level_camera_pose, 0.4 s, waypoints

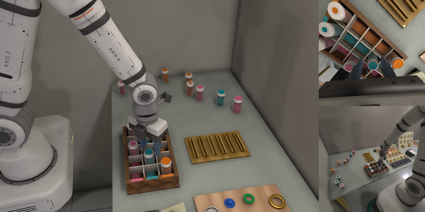R -58 631 599, 1 100 0, 80 0 -59, 46. Base. Camera 704, -3 61 79, 100 5 0
R485658400501600500580500441046 B500500500

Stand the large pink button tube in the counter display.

R504653431501600500591499459050
